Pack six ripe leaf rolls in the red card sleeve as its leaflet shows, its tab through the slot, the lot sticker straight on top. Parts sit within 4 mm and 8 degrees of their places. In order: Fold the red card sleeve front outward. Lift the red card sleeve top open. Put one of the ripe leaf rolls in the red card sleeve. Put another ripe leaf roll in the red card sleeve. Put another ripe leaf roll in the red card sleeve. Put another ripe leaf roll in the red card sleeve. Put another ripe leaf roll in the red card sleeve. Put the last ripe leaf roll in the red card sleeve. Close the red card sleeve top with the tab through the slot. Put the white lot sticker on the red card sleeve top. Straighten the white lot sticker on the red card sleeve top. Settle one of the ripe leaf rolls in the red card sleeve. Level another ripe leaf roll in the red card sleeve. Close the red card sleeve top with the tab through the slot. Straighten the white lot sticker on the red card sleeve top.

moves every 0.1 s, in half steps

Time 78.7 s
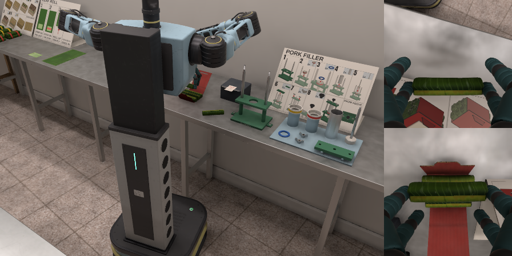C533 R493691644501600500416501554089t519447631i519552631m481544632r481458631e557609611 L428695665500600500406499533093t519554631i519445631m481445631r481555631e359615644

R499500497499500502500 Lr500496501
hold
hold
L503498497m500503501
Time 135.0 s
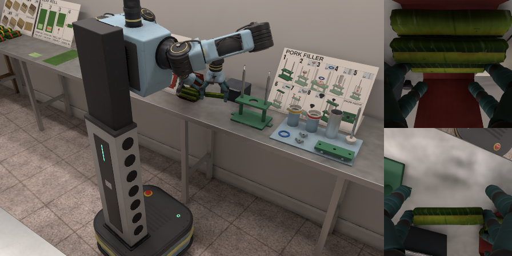C533 R524691608500600499403500522093t519445631i519555631m481555631r481446631e556600548 L500702654535577554416500555085t519550631i519449631m481462631r481538631e438623676

Lt500499500i500502500m500495500r500505500
Rm500497501 Li500501500r500504500
Rr500502501 Lt500499500m500497500
Lt500499500r500502500
hold
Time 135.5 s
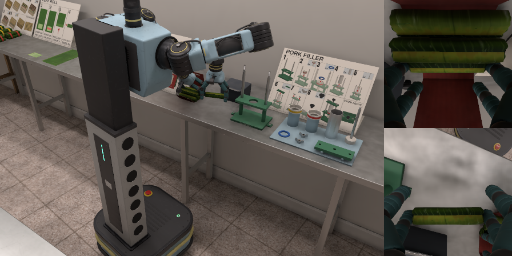C533 R524691608500600499403500522093t519445631i519555631m481554631r481445631e556600548 L500702654535577554416500555088t519551631i519447631m481457631r481543631e438623676

Li500502500m500499500
L501496504494500504500t500499500m500499500r500501500
L503490510481500513500
L506486515470500519500i500502501r500501500
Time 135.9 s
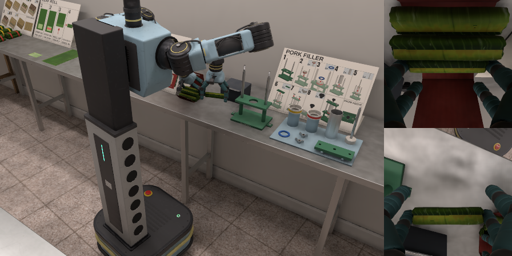C533 R524691608500600499403500522093t519445631i519555631m481554631r481445631e556600548 L500701655532581550416500555089t519552631i519447631m481456631r481544631e437622677

L509486516462500525500
Rr500503500 L509490516459500526500
L509494516458500526500
Rm500498500 L509494511464500519500m500499500e487492506
